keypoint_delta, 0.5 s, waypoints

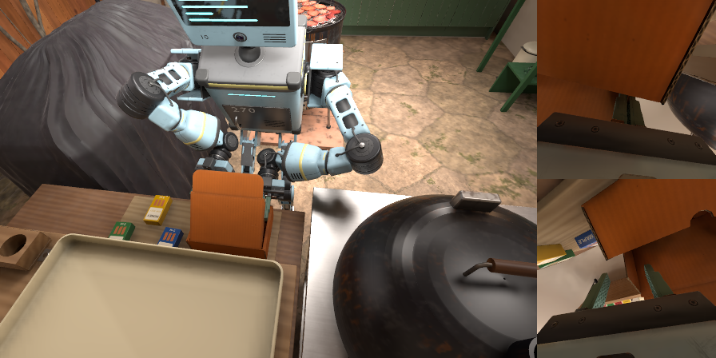R -246 681 491, -29 16 -94, 94 -17 -31, 61. L -49 683 406, -8 5 -100, 99 7 -8, 2. Base. Camera 1642, -4 78 62, 100 5 0

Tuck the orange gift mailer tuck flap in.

R466408498489609573473556508 L501501500495500500504501499 B500499500
